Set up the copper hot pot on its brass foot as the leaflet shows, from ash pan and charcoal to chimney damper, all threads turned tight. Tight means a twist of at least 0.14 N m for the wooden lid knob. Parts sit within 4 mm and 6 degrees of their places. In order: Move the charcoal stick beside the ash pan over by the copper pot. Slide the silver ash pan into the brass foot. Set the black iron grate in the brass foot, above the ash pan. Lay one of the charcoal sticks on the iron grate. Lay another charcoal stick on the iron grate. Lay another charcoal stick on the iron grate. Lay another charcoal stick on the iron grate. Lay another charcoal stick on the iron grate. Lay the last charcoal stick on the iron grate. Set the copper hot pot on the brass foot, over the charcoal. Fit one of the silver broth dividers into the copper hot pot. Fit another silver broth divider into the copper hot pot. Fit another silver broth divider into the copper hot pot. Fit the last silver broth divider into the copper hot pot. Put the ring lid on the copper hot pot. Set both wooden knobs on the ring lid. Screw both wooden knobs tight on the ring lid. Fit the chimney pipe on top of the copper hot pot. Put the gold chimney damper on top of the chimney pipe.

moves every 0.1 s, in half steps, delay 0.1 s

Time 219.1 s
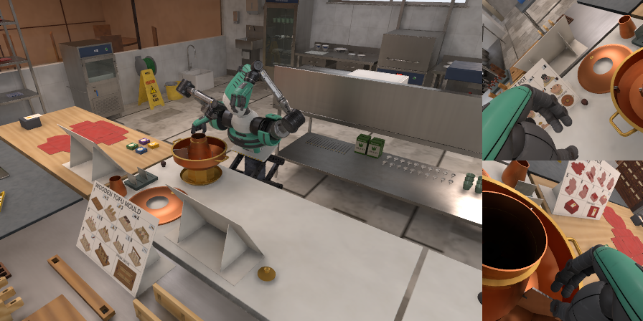C529 R442694675493600503400494494013t514533624i524561625m505561625r490542557l478541551e418642742 L502637626500600500574500568024t515473625i524434625m506434625r490460566l478461560e571655631

R500446500r500497505l501498506
R500470500t501500500r500498503l500500503
Rr500499503l500501503
Rl501500502
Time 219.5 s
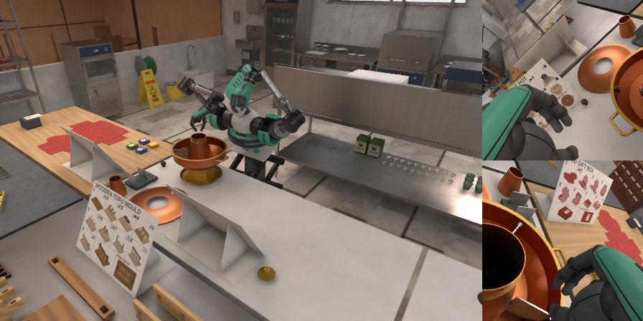C529 R442685675494600503400494494017t515531624i524562625m506563625r490539563l478539557e419641743 L502637626500600500574500568024t515473625i524434625m506434625r490460566l478461560e571655631

Rl501500502
Rr500501502
Rl500500501 B505497500
B513492499
B522487499
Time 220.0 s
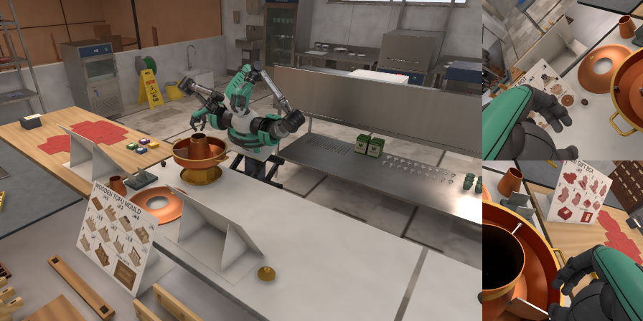C529 R442685675493600503400493494017t515531624i524562625m506563625r490540566l479539559e418641742 L502637626500600500574501568024t515473625i524434625m506434625r490460566l478461560e570655630

B528483498
B532481498
B533481498
B531482498
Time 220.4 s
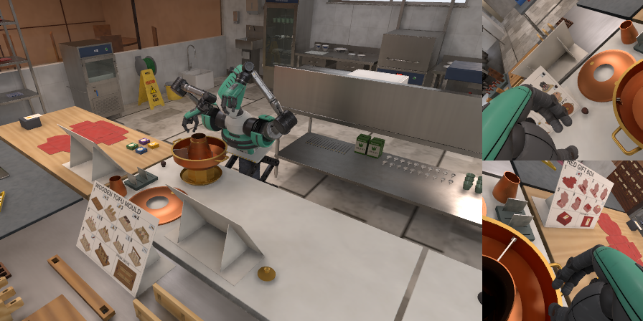C529 R427685670494600503400494495017t515531624i524562625m506563625r490540566l479539560e403641737 L486637620500600500574500567024t515473625i524434625m506434625r490460566l478461560e554655624

B525485498
B518489499
hold
hold
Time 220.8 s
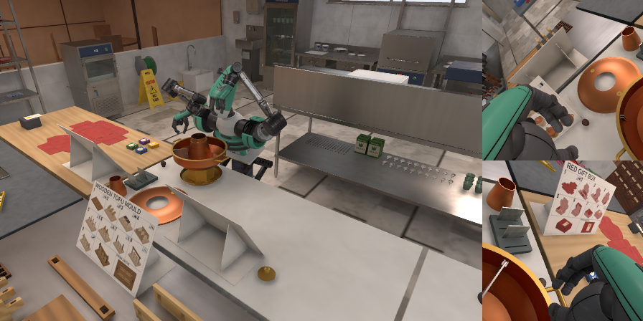C529 R417685666494600503400494495017t515531624i524562625m506563625r490540566l479539560e395641734 L476637616500600500574500567024t515473625i524434625m506434625r490460566l478461560e546655621

hold
hold
hold
hold
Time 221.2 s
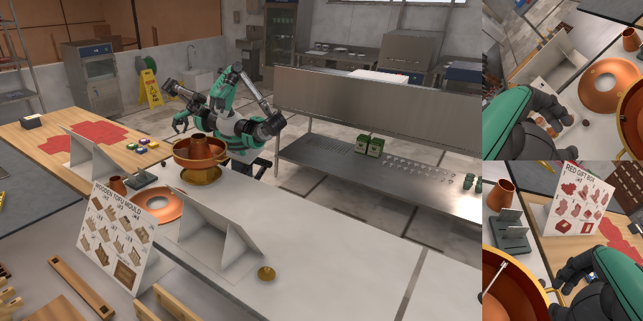C529 R417685666493600503400493495017t515531624i524562625m506563625r490540566l479539560e395641734 L477637617500600500574501567024t515473625i524434625m506434625r490460566l478461560e545655621

hold
hold
R480504489500490500500
R456512474499478499500
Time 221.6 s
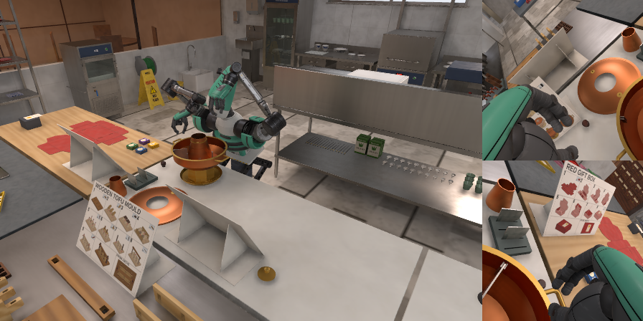C529 R417685666493600503400494495017t515531624i524562625m506563625r490540566l479539560e395641734 L476637617500600500574500567024t515473625i524434625m506434625r490460566l478461560e545655621

R432520461500470497500
R420520455500464497500
R416522451500462497500e459540527
R416522451497460497500e463540526
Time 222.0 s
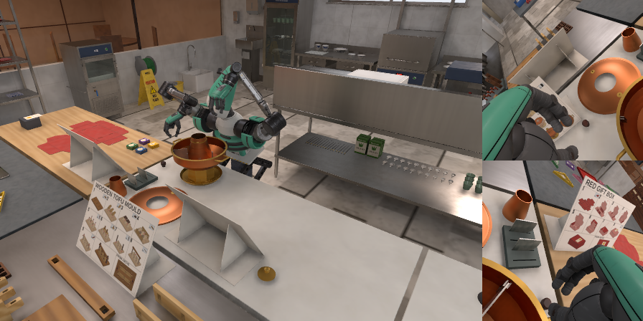C529 R405688659495600502403496476017t515531624i524562625m506563625r490540566l479539560e388648737 L476637617500600500574500567024t515473625i524434625m506434625r490460566l478461560e545655621

R416520451497460497500e466542523
R415522450499460499500e468544516
R415528450500460497500e472544509
R415534450500460497500e475542506
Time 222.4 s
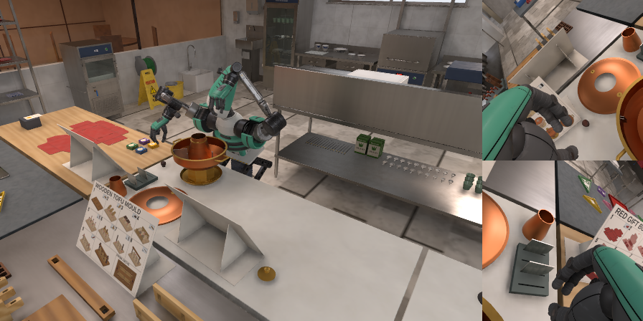C529 R388693649497600501413498450017t515531624i524562625m506563625r490540566l479539560e381656740 L476637617500600500574500567024t515473625i524434625m506434625r490460566l478461560e545655621

R416548451499462499500e477542503
R422560454497464497500
R435578461499470499500
R450590471499478499500
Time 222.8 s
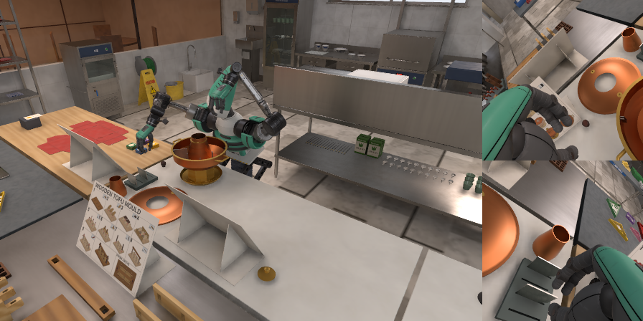C529 R371703639500600501430500429017t515531624i524562625m506563625r490540566l479539560e376664740 L476637617500600500574500567024t515473625i524434625m506434625r490460566l478461560e545655621

R472584483499486499500
R489566494
R497536500
R500514500499500501500
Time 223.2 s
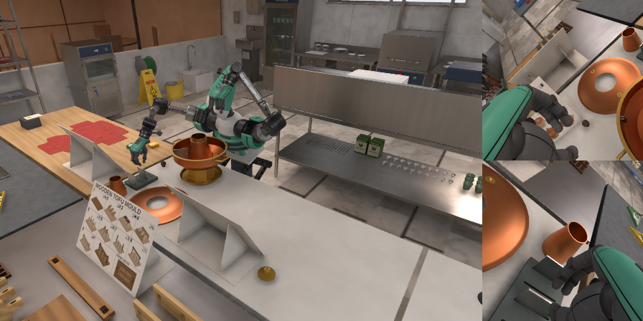C529 R364720634501600501439501421017t515531624i524562625m506563625r490540566l479539560e373673739 L476637617500600500574500567024t515473625i524434625m506434625r490460566l478461560e545655621

Re501496501
hold
L500500500
R501500501
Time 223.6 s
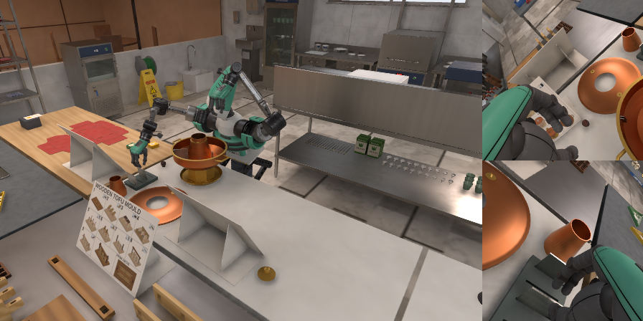C529 R364721634500600501439500421017t515531624i524562625m506563625r490540566l479539560e373673739 L476637617500600500574500567024t515473625i524434625m506434625r490460566l478461560e545655621

R501512501503500500500
R500526500504502499500
R499534499506502497500
R499530499504502499500
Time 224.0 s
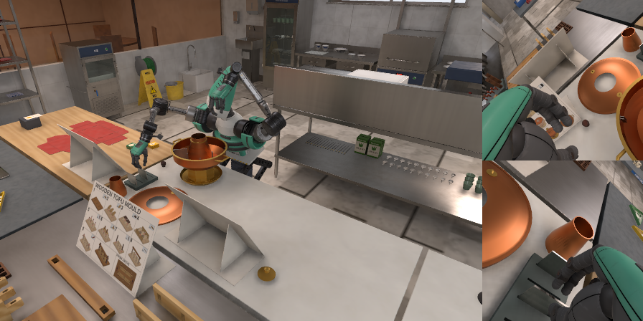C529 R365723635500600502438502421017t515531624i524562625m506563625r490540566l479539560e373674738 L476637617500600500574500567024t515473625i524434625m506434625r490460566l478461560e545655621

R499518501
R500506503
R501500501500500500500
hold
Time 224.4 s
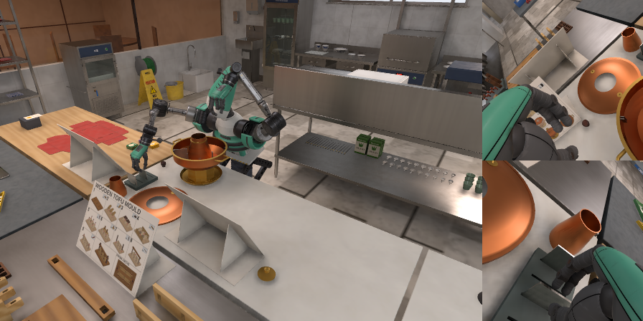C529 R364728635501600504438504422017t515531624i524562625m506563625r490540566l479539560e373675737 L476637617500600500574500567024t515473625i524434625m506434625r490460566l478461560e545655621

R500498500t500502500i500497500m500498500
Rt500505500i500495500m500496500
Rm500496500
Rt500504500i500495500m500495500
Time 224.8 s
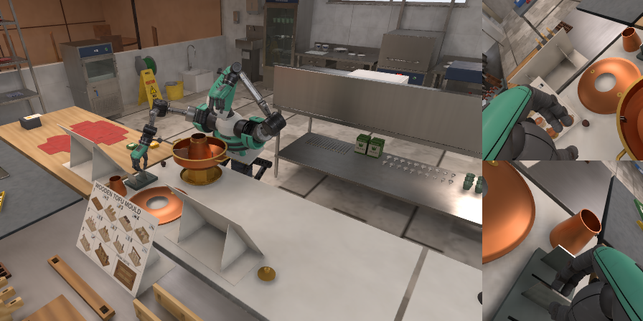C529 R364728634501600504438504422011t515534624i524559625m506560625r490540566l479539560e373675737 L476637617500600500574500567024t515473625i524434625m506434625r490460566l478461560e545655621

Rt500504500i500495500m500495500
Rt500504500i500495500m500495500
Rt500504500i500494500m500495500
Rt500504500m500495500
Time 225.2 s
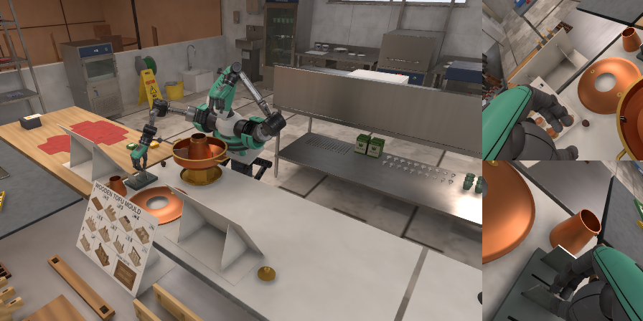C529 R364728634501600504438504422001t515538624i524554626m506554625r490540566l479539560e373675737 L476637617500600500574500567024t515473625i524434625m506434625r490460566l478461560e545655621

Rt500505498i499497498m500499499l500500499
Rt501513495i498495497m499496497r500500497l500500497
Rt502521491i497492495m499493495l501500497
Rt502521491i497490495m499492495r500500497
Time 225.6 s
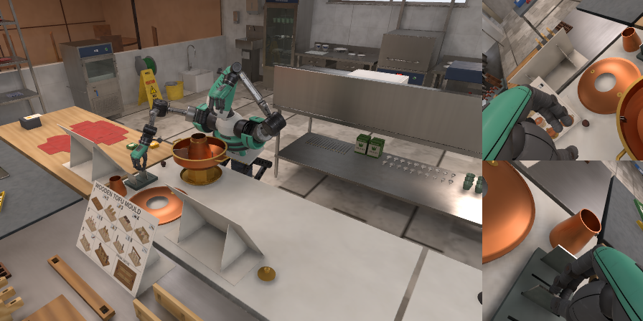C529 R364728635501600504438504422000t515540624i524553625m506553625r490540565l478539558e373675737 L476637617500600500574500567024t515473625i524434625m506434625r490460566l478461560e545655621

Ri497489496m499491496r500500497l501501497
Rr500500497
R500492500m499491496
R500468500m500491495r500500497l500500498e506482500
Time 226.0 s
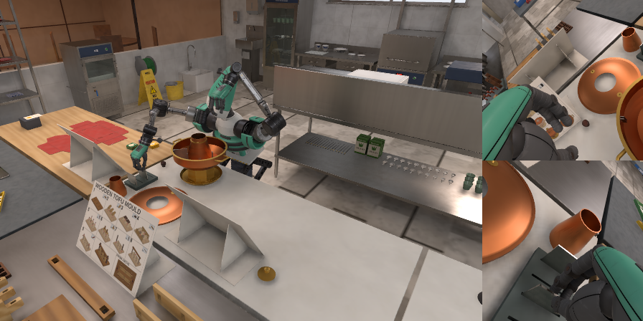C529 R364727634501600504438504422000t515540624i524552626m505553625r490540561l479540555e373675737 L476637617500600500574500567024t515473625i524434625m506434625r490460566l478461560e545655621

R501438501
R504408499500498500500
R506392497500496500500r500501498l500501498
R507384493500490500500e517462489
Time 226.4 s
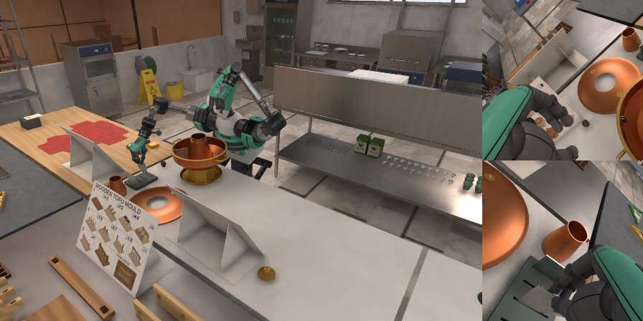C529 R365714634501600504438504421000t515540624i524552626m507553625r490540559l479540553e374671737 L476637617500600500574500567024t515473625i524434625m506434625r490460566l478461560e545655621

R511386489500484500500
R518392481500476500500t503519492r499501499l500501499
R524402476500470500500
R527428470500464500500
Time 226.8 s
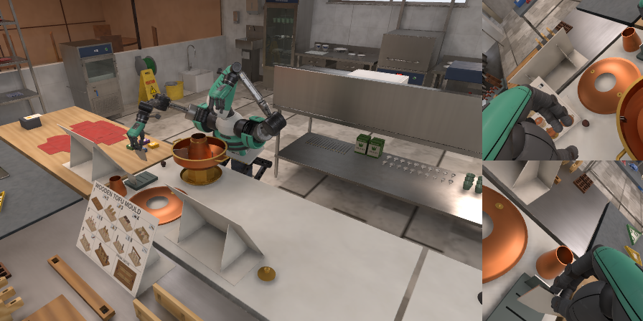C529 R367691631501600504449504414000t515540624i524552626m507553625r490541557l478542551e377664734 L476637617500600500574500567024t515473625i524434625m506434625r490460566l478461560e545655621

R528452469500462500500r500501499
R528474469500460500500
R529484470497460500500e510500470
R529490470499460499500e511504469
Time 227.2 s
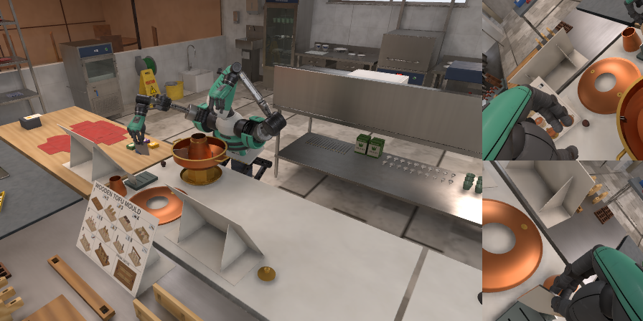C529 R373682625500600504475504403000t515540624i524552626m507553625r490542556l478542551e381662726 L476637616500600500574500567024t515473625i524434625m506434625r490460566l478461560e545655621

R529490470499462499500e514502466
R532490470499462499500
R532490473497460500500
R534492477497460500500
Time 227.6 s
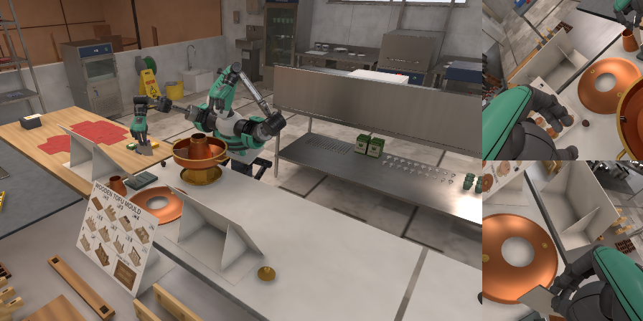C529 R379680618499600503502503400000t515540624i524552626m507553625r490542556l478542551e383663719 L476637617500600500574500567024t515473625i524434625m506434625r490460566l478461560e545655621

R537490480499462499500
R539490483500462500500
R542490485500460500500
R544492487499460499500
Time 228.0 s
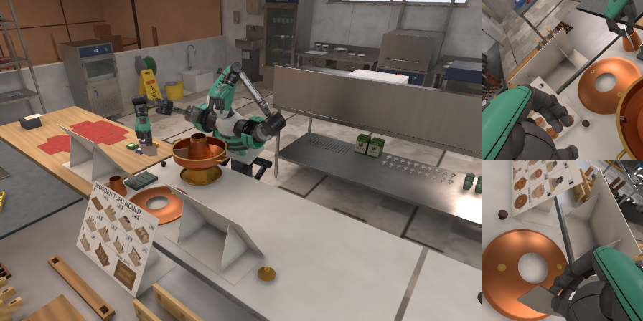C529 R387679614498600502530503405000t515540624i524552626m507553625r490542556l478542551e387664711 L476637617500600500574500567024t515473625i524434625m506434625r490460566l478461560e545655621

R547490490499462499500
R548490494499462499500
R551490500500460500500
R554490502500460500500
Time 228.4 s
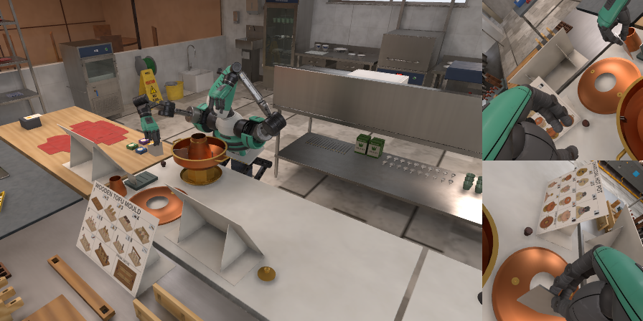C529 R396677612499600501556501417000t515540624i524552626m507553625r490542556l478542551e392665704 L476637617500600500574500567024t515473625i524434625m506434625r490460566l478461560e545655621

R557490502500460500500
R558490507500462497500
R561490509501462499500e529490479
R561490512500462500500
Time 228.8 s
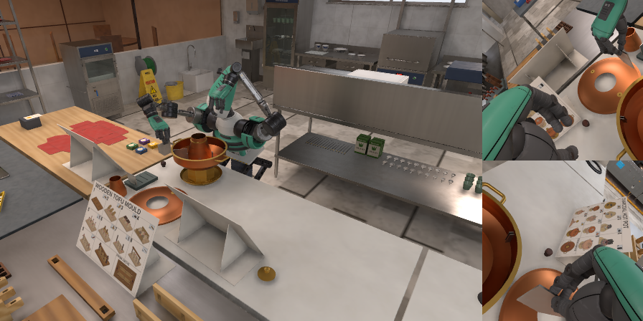C529 R409675613499600501579501438000t515540624i524552626m507553625r490542556l478542551e399665698 L476637616500600500574500567024t515473625i524434625m506434625r490460566l478461560e545655621

R565490514500460500500
R567490518500460497500
R568490519500460497500
R568490519501460499500
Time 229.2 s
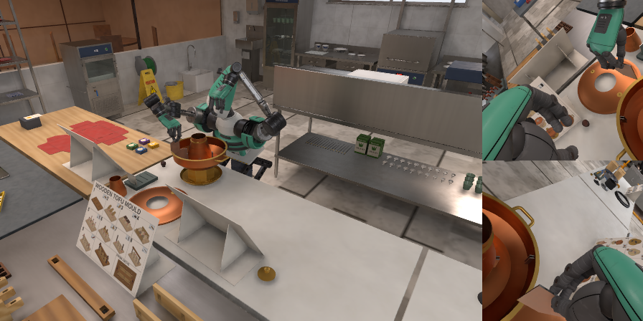C529 R421673616500600500592500460000t515540624i524552626m507553625r490542556l478542551e403664695 L476637616500600500574500567024t515473625i524434625m506434625r490460566l478461560e545655621

R569492521501460499500
R569494521500462500500e527492487
R568498519500462500500e528490491
R568504519501462499500e530488493
